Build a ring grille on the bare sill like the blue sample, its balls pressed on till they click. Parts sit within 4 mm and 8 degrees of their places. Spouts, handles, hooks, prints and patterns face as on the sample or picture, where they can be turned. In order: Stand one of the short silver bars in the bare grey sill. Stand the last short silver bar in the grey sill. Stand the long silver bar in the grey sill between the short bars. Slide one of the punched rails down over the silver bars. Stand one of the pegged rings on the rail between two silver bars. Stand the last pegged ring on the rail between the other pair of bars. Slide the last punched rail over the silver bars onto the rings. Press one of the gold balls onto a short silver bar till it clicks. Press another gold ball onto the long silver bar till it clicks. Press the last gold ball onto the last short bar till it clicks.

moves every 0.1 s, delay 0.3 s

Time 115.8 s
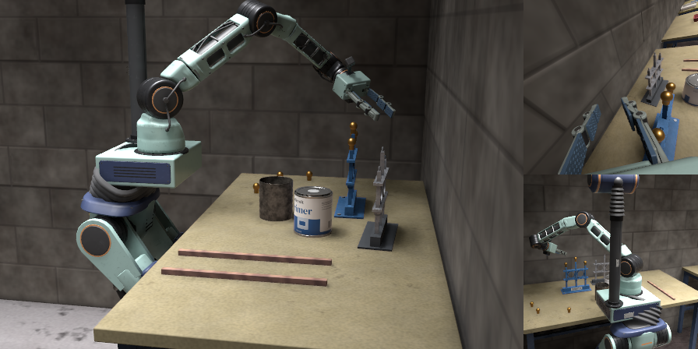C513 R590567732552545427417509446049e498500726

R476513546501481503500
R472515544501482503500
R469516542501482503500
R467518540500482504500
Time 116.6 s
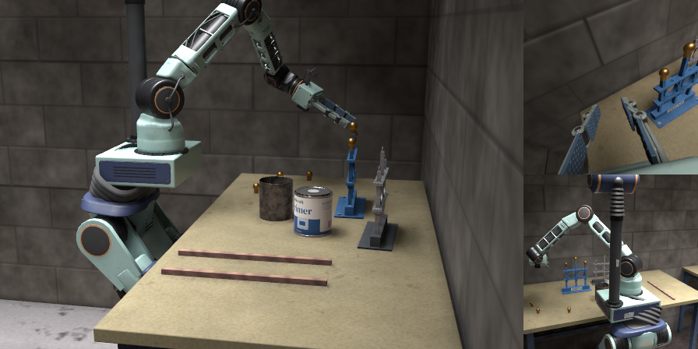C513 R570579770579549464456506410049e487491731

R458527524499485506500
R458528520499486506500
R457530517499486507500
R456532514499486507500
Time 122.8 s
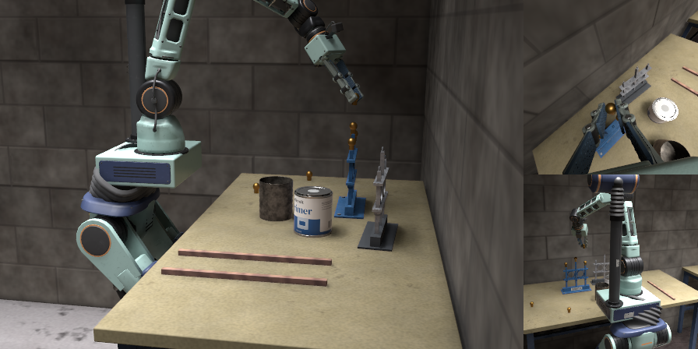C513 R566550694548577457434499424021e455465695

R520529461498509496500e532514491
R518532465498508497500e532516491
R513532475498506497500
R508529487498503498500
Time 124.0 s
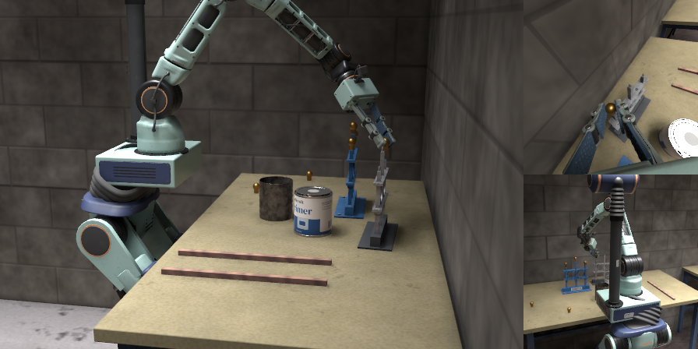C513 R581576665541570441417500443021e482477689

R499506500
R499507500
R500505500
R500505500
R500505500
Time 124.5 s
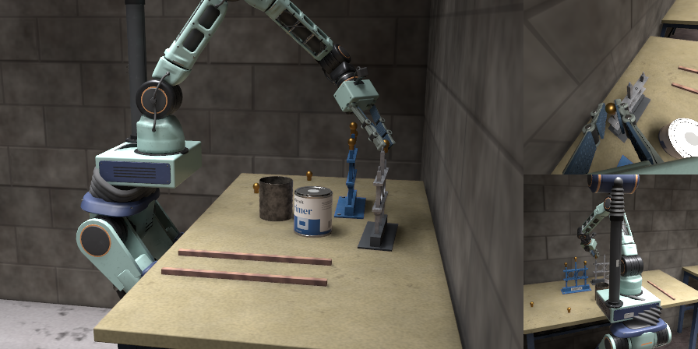C513 R581577665541570441417501444021e482478690

R500505500
R500505500
R500504501
hold
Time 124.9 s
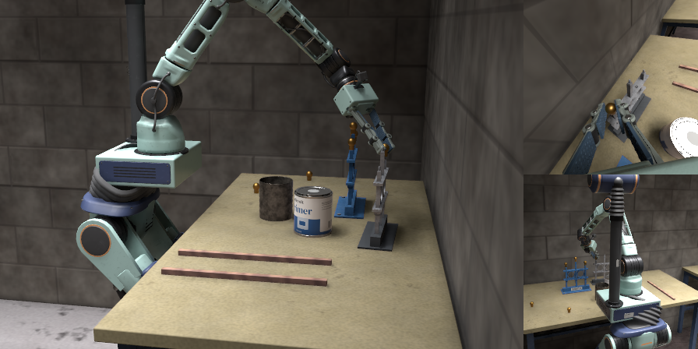C513 R581579664541570441417500443021e484478690

hold
R500501500
hold
hold
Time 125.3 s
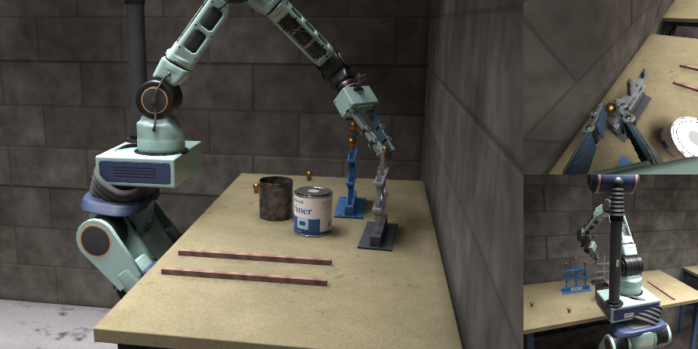C513 R581581665541570441417501444021e484479690

R500504500
R500507500
R500508500
R500509500
R500510500
hold
R500506500
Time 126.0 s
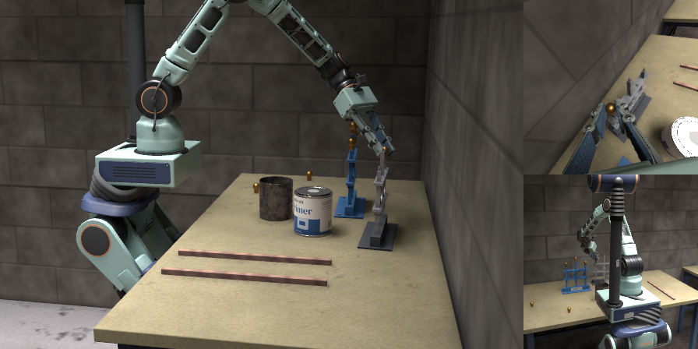C513 R581581665541570441418501443021e485479690

R500502500
R500499499
R500498499
R500497500
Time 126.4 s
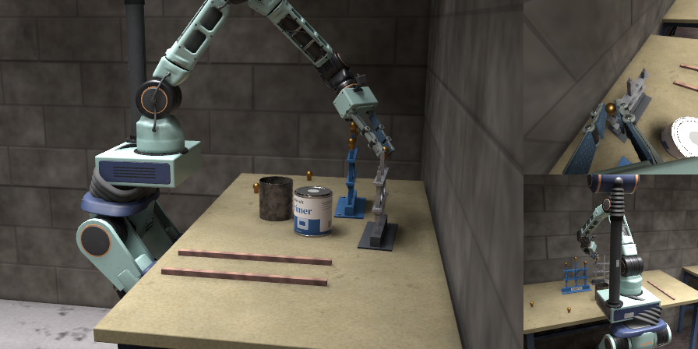C513 R581581665541569441418501443021e485479690

hold
hold
R500497500500500500528
hold
hold
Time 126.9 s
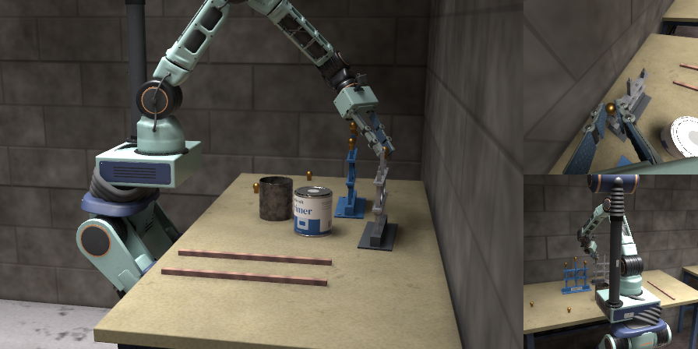C513 R581581665541570442418501443021e484479690

hold
hold
hold
R499499501
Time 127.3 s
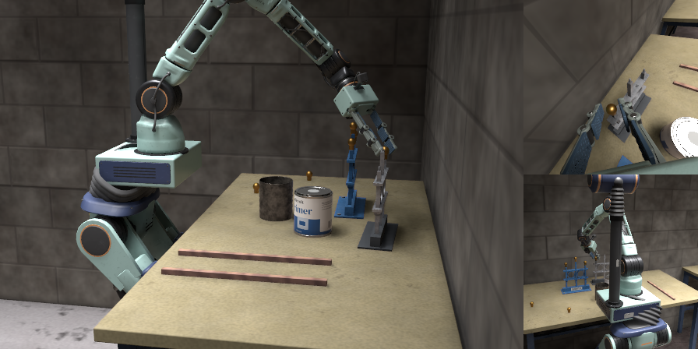C513 R581580665541570442418501443041e484479690

R497494503
R495487507
R492477512
R490470515
R491473514
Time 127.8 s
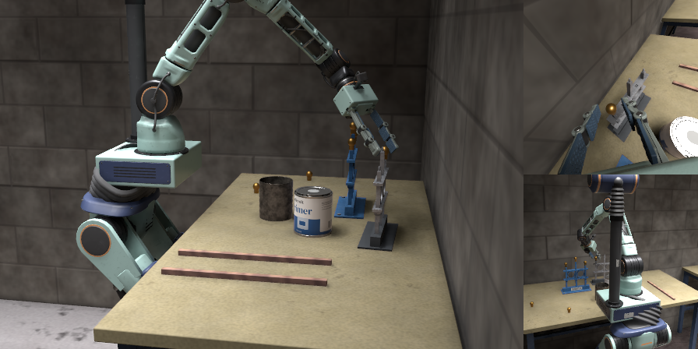C513 R580580665540570442418500443049e483478690

R493482509
R497492504
hold
hold
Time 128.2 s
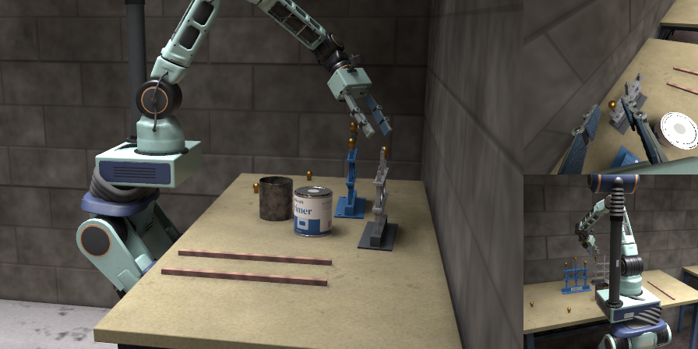C513 R577569670541570442418501443049e476474692

hold
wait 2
Re502501496
Re504502489
Re505503485
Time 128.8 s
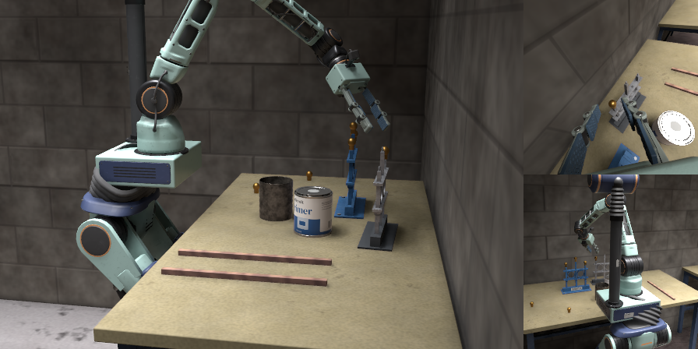C513 R576566672540570442418500443049e474473692

Re505504483
Re505505482
Re505505482
Re506506481
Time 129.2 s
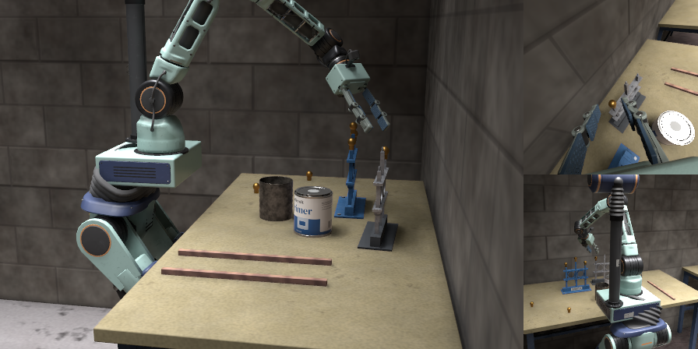C513 R576566672540570441417500444049e475473688

Re507507480
R499497504500499499500e501504486
R498491510501496499500
R495481520502492498500
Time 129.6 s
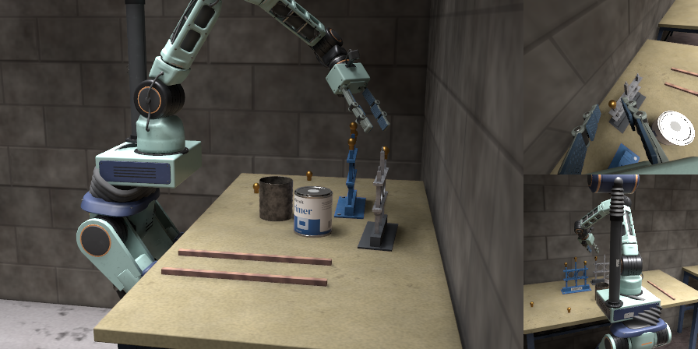C513 R576566672540570441417500444049e477476680

R492472530504488497500
R489469539504484497500
R487471544503482497500
R487477547503482496500
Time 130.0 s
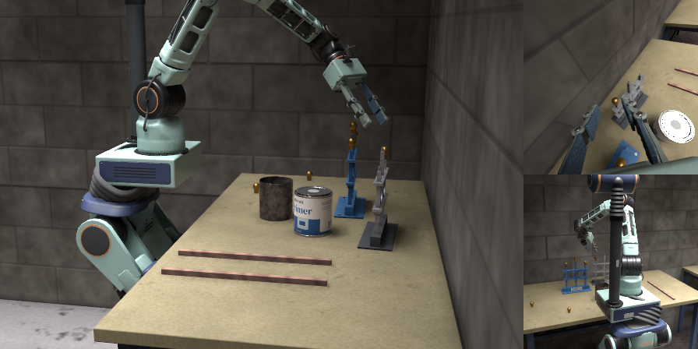C513 R575562676545570445421503439049e474474677

R487483549502482496500
R487492550501482497500
R487498552501481497500
R486504552500482497500
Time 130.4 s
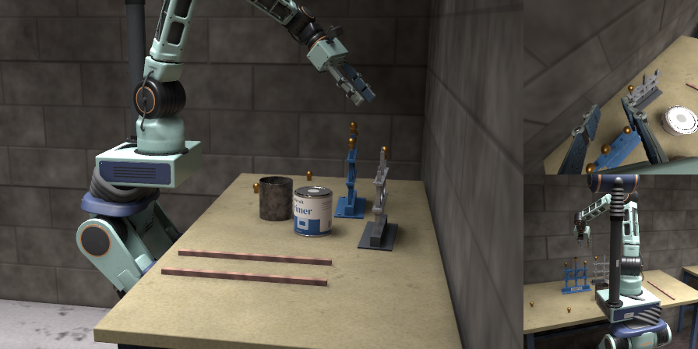C513 R570551693559570460437509423049e454466686

R486510552499482497500
R487515551499482498500
R486519550498483498500
R486521550498484499500e526503486
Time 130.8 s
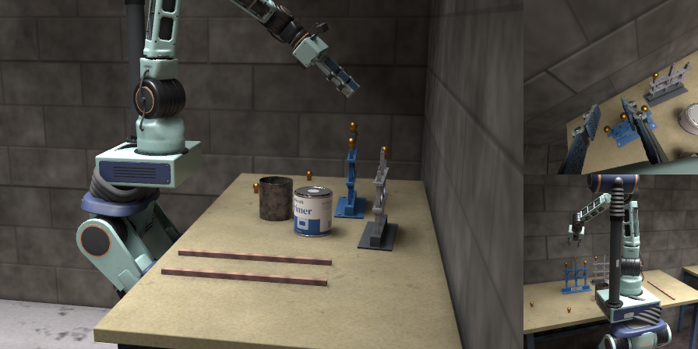C513 R563548718573566481465513407049e442463696

R487523550498484499500
R488526546497485500500
R487529547497485500500
R487532544497486500500
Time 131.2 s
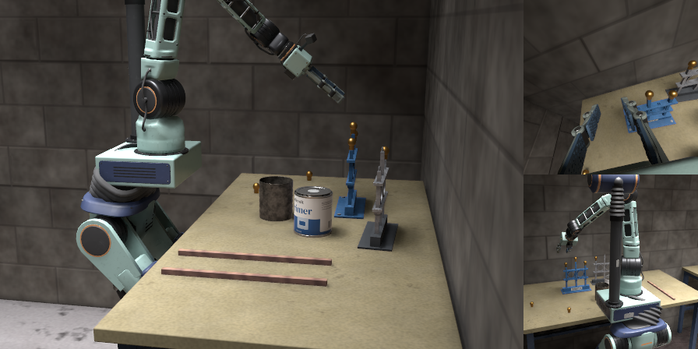C513 R557556741577563499490510401049e447464694

R488535542497486501500
R489537539498487502500
R489540538498488502500
R489541535498488501500e545531514
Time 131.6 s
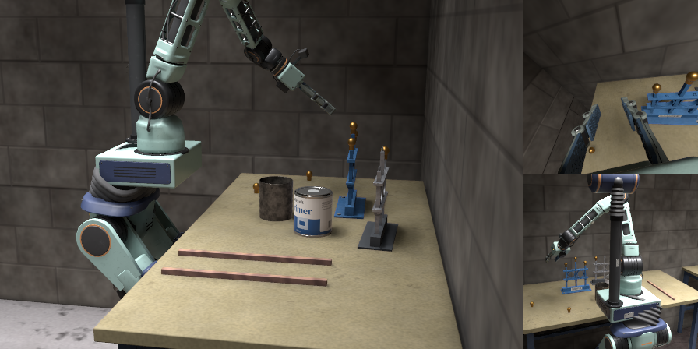C513 R553566759577563511510506401049e467469690

R490543534498488502500
R492544530498489502500
R491546530498490502500
R492545527498491502500
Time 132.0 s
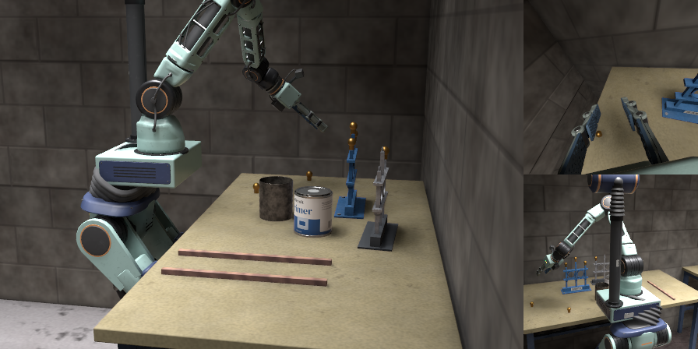C513 R547585778571566524531502405049e488481696

R492545525499491502500
R494539518499493502500
R496529510500496501500
R498518505500498501500
